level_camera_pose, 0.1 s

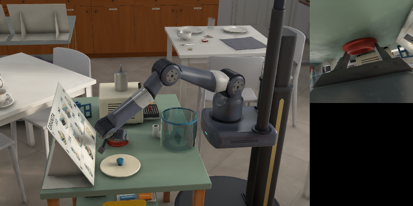R -156 930 1600, 15 64 75, -98 0 19, 77. Base. Camera 951, 1 43 90, 100 -1 0
R461733650515564575402500519077 B500500500

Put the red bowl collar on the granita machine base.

R461731650515564575402500519067
